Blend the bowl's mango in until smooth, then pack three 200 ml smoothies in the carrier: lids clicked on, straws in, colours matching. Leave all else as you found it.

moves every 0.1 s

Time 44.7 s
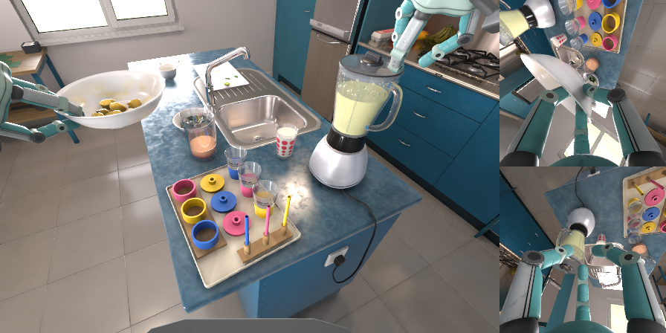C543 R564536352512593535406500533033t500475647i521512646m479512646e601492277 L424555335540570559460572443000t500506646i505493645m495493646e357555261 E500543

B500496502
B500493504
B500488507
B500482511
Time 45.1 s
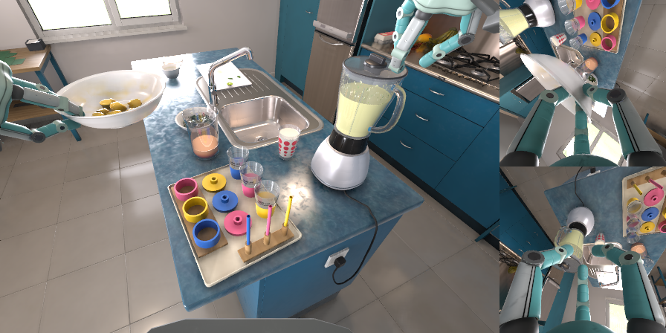C543 R564535352513593535406500533033t500475647i521512646m479512646e604492278 L425556335541569559461572443000t500506646i505493645m495493646e361555262 E500543

B500477513
B500471516
B500466519
B500462522
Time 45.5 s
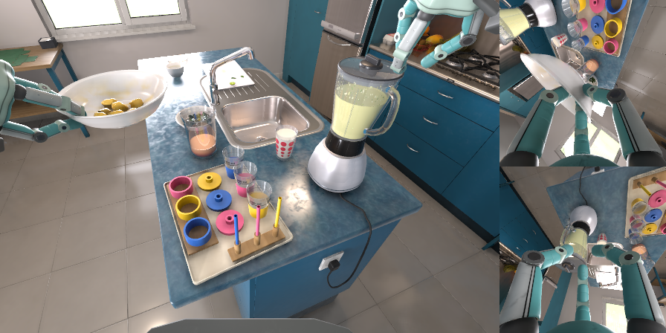C543 R565536352512593535406500533033t500475647i521512646m479512646e602493277 L426555335541570559460572443000t500506646i505493645m495493646e358555263 E500543

B501458525
B501454527
B501450530
B501446532
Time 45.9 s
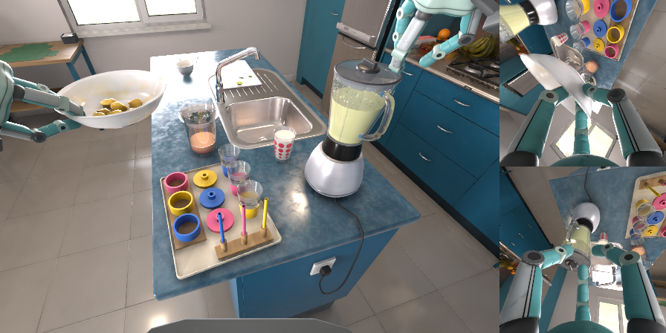C543 R565535352513593535406500533033t500475647i521512646m479512646e602492277 L425555335541569559461572443000t500506646i505493645m495493646e358555263 E500543

B501442534
B501438536
B501435538
B502433539
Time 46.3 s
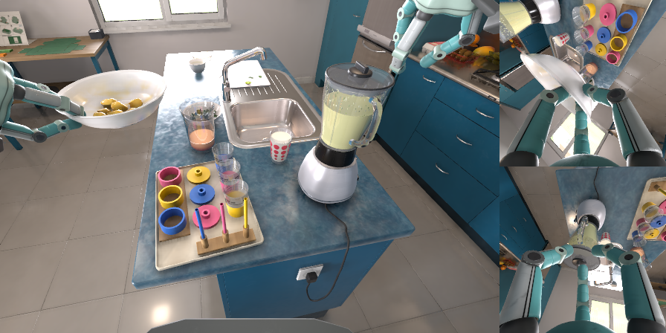C543 R565535352512593535406500533033t500475647i521512646m479512646e601493277 L425555335541569559460572443000t500506646i505493645m495493646e357555264 E500543

B502431540
B502429542
B502427543
B502425544
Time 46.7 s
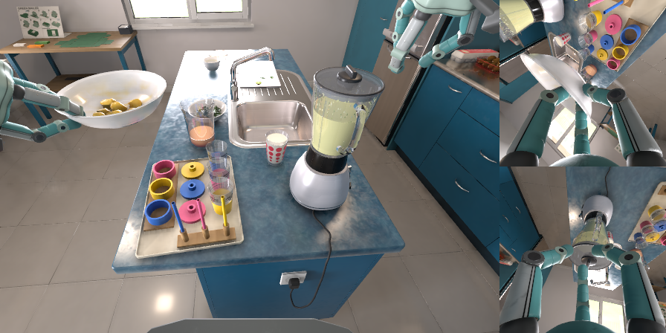C543 R564535352512593535406500533033t500475647i521512646m479512646e600492277 L425555336541569559460572443000t500506646i505493645m495493646e357555264 E500543

B502424544
B502424545
B502424544
B502424544
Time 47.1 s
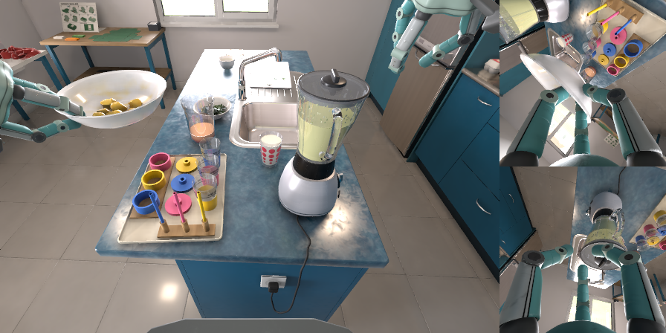C543 R564535352512593535406500533033t500475647i521512646m479512646e603492279 L425555335541569559460572443000t500506646i505493645m495493646e359555262 E500543

B503424544
B503425544
B502426543
B502428542
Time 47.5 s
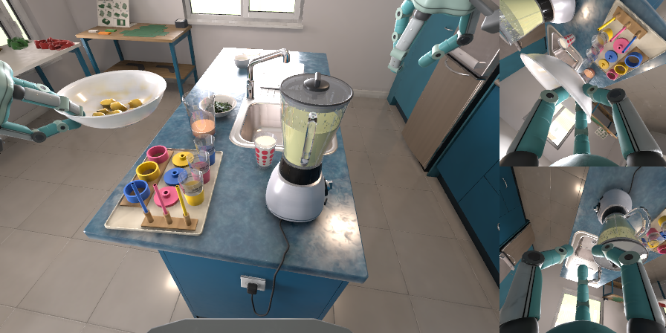C543 R564536352512593535406500533033t500475647i521512646m479512646e600492277 L425555336541570559460572443000t500506646i505493645m495493646e356555263 E500543

B502430541
B502432540
B501435539
B501437537
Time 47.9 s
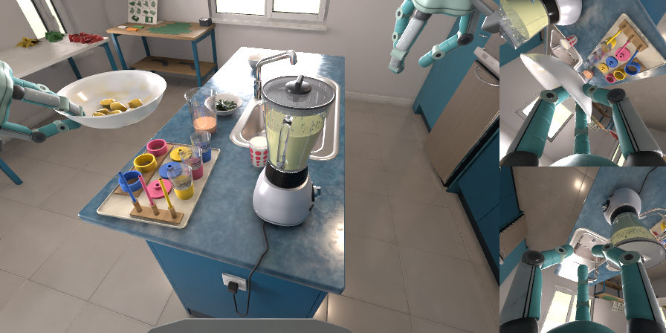C543 R564535352512593535406500533033t500475647i521512646m479512646e600492277 L425555335541570559460572443000t500506646i505493645m495493646e356555263 E500543

B501441535
B501444532
B501448530
B501452528
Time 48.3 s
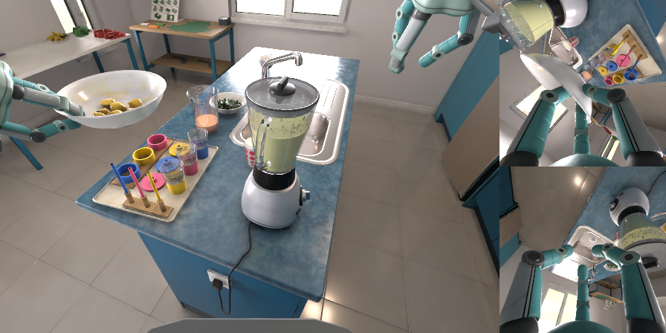C543 R564536352512593535406500533033t500475647i521512646m479512646e600492277 L425555335541570559460572443000t500506646i505493645m495493646e357555263 E500543

B501456526
B501461523
B500465520
B500470518
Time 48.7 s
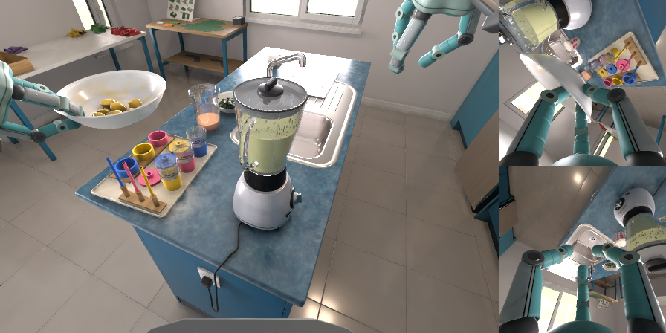C543 R564536352512593535406500533033t500475647i521512646m479512646e601492277 L425555335541570559460572443000t500506646i505493645m495493646e357555262 E500543

B500475515
B500480512
B500485508
B500491505
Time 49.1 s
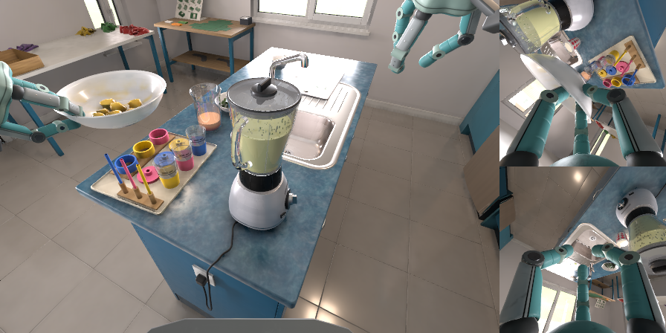C543 R564536352512593535406500533033t500475647i521512646m479512646e602492278 L425555335541570559460572443000t500506646i505493645m495493646e359555261 E500543

hold
hold
hold
hold
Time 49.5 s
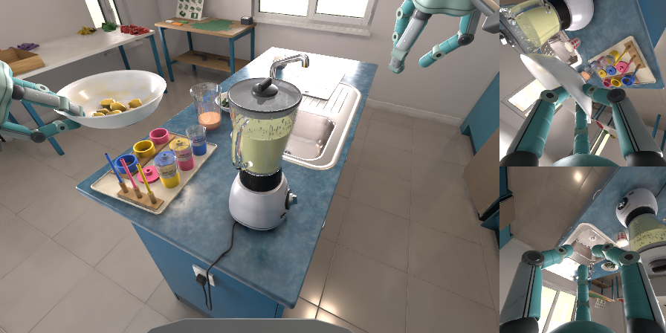C543 R564535352512593535406500533033t500475647i521512646m479512646e603492278 L425555335541570559460572443000t500506646i505493645m495493646e360555261 E500543

hold
hold
hold
hold
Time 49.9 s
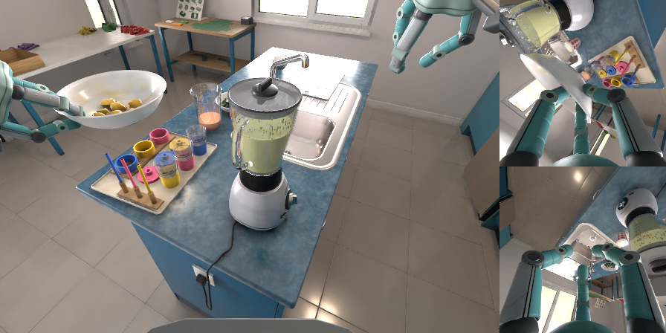C543 R564535352512593535406500533033t500475647i521512646m479512646e603492278 L425555335541570559460572443000t500506646i505493645m495493646e359555261 E500543

hold
hold
R493499501500501500500
R483500504
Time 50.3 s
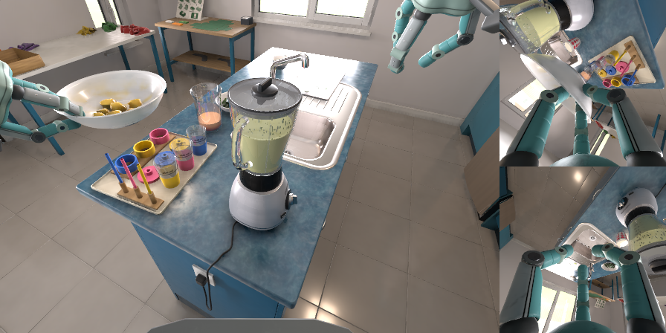C543 R563535352512593535406500534033t500475647i521512646m479512646e603492278 L425555335541570559460572443000t500506646i505493645m495493646e359555261 E500543

R464502510500503500500
R447504516500505500500
R432505522500506500500
R424505525500507500500
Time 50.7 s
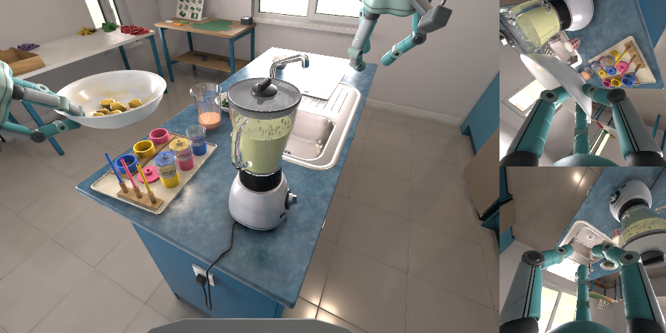C543 R548537357514593534408500538033t500475647i521512646m479512646e591489285 L425555335541570559460572443000t500506646i505493645m495493646e359555261 E500543

R419505526501507500500e423502539
R419506525501507500500e420509538
R419506524501507500500e417517538
R422507523501507501500e417524535
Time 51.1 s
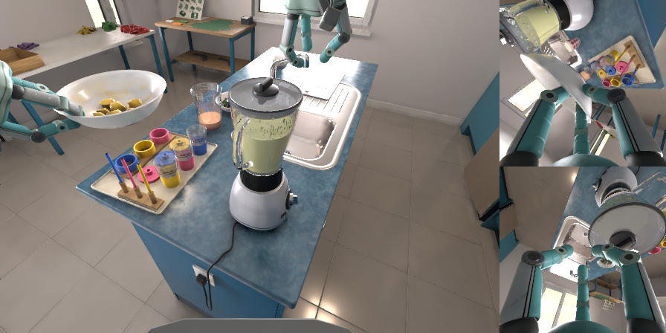C543 R526538364517593533410501544033t500475647i521512646m479512646e568490295 L425555335541570559460572443000t500506646i505493645m495493646e360555261 E500543

R432512520500506501500e425527530
R446519516e442530526
R466527510500503500500e466529522
R484533504
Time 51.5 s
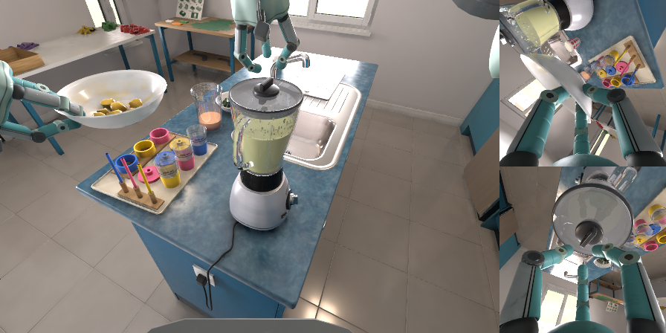C543 R507545370519593532413501549033t500475647i521512646m479512646e549497303 L425555335541570559460572443000t500506646i505493645m495493646e360555261 E500543

R496531500
R501526498
R502517498
R501511498
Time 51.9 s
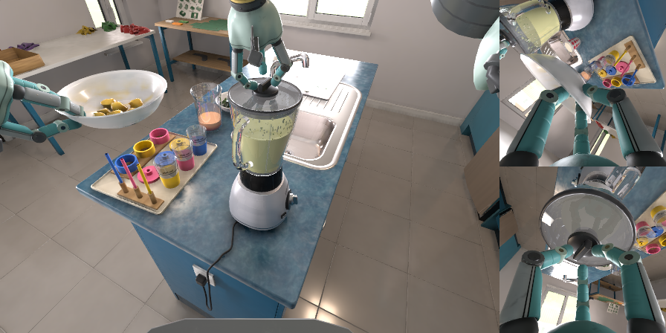C543 R506552371519593532413501550033t500475647i521512646m479512646e549501306 L425555335541570559460572443000t500506646i505493645m495493646e360555261 E500543

hold
Ri502501501
R502503499i504501502
Ri505502503
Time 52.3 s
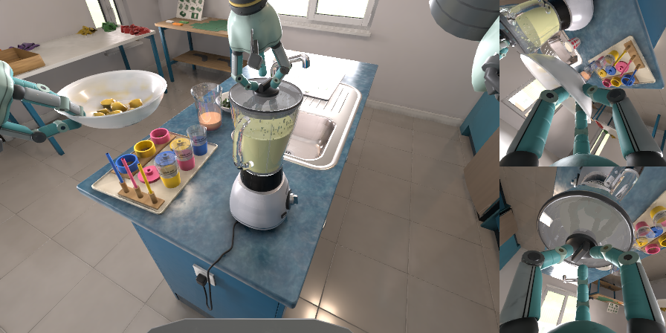C543 R506553371519593532413500550031t500475647i518511644m479512646e550502307 L425555335541569559460572443000t500506646i505493645m495493646e360555262 E500543

hold
Ri507503504
Rt500504500i502501503m503498500
Rt500505500i500499502
Rt500505500i499499502
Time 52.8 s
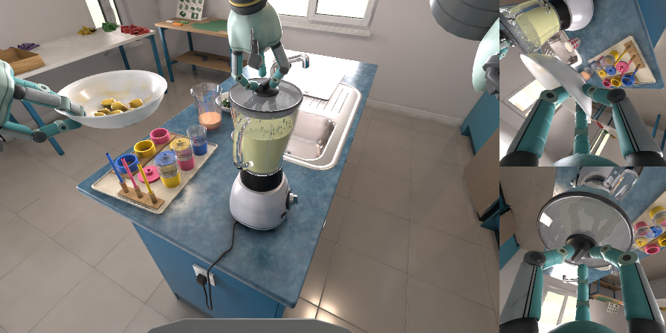C543 R505553371518593532413500550027t500478647i517511645m481511646e550502307 L425555335541569559460572443000t500506646i505493645m495493646e360555262 E500543

Rt500505500i499498501m503498500
Rt500505500i499499502m503498501
Rt500501500i499499502m503498501
Rt500499500i499499502m504498500
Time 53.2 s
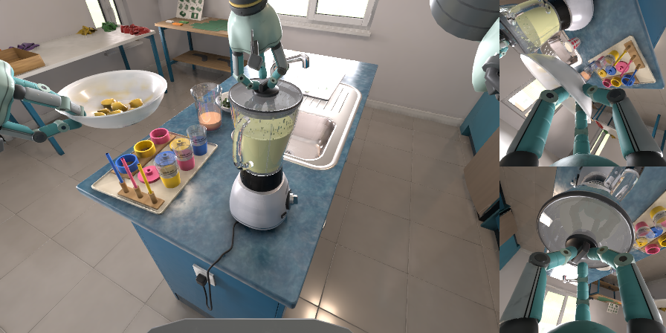C543 R506553371519593532413500550019t500482647i513509645m484509647e550502307 L425555335541570559460572443000t500506646i505493645m495493646e360555262 E500543

Ri499498501m505497499
Ri498498501m505497500
Ri498498501m504497500
Ri498498501m504498500
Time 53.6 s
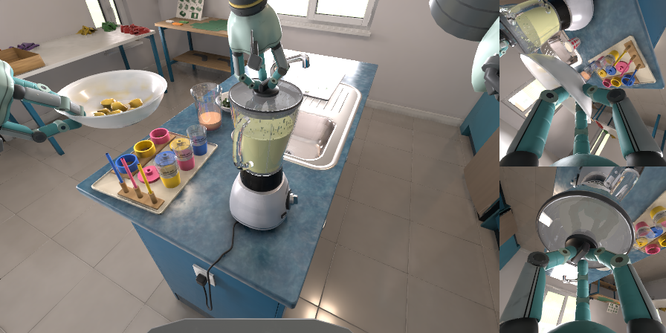C543 R506554371519593532413500550014t500480647i510507646m488507647e550502307 L425555335541569559460572443000t500506646i505493645m495493646e360555261 E500543

R503500499i498498501m501499500
Ri498498501
Ri497497501
Ri497497500
Ri496497500
Rt500516492i483489487m519489487
